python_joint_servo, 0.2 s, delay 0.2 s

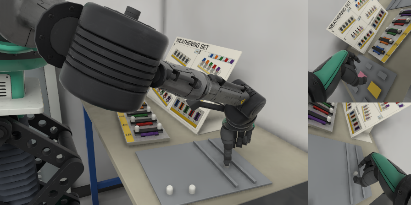R joints 61 71 -79 95 102 -38 -42, 487 -295 39, 0 0 -100, 63 78 0, 20, tips 15 22 124, 15 70 126, 7 44 74, -10 40 66, -21 39 60. L joints 89 109 -97 124 98 -42 -22, 371 386 155, 0 0 -100, -86 50 0, 35, tips 15 -12 124, 15 -81 126, 7 -43 74, -10 -40 66, -21 -39 60. Torso joints 261. Base. Camera 65 -768 413, 39 85 -35, 91 -41 0
right.servo_j([1.071, 1.242, -1.371, 1.655, 1.780, -0.666, -0.727])
right.gripper.move(0.020)
right.move_thumb(0.015, 0.022, 0.124)
right.move_index(0.015, 0.070, 0.126)
right.move_middle(0.007, 0.044, 0.074)
right.move_ring(-0.010, 0.040, 0.066)
right.move_little(-0.021, 0.039, 0.060)
left.servo_j([1.553, 1.908, -1.692, 2.164, 1.706, -0.733, -0.389])
left.gripper.move(0.035)
left.move_thumb(0.015, -0.012, 0.124)
left.move_index(0.015, -0.081, 0.126)
left.move_middle(0.007, -0.043, 0.074)
left.move_ring(-0.010, -0.040, 0.066)
left.move_little(-0.021, -0.039, 0.060)
torso.move(0.261)
base.move(0.000, 0.000, 0.000)

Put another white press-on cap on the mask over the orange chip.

right.servo_j([1.044, 1.220, -1.375, 1.626, 1.784, -0.641, -0.751])
right.gripper.move(0.008)
right.move_thumb(0.015, 0.029, 0.125)
right.move_index(0.016, 0.061, 0.126)
right.move_ring(-0.010, 0.040, 0.065)
left.move_ring(-0.010, -0.040, 0.065)
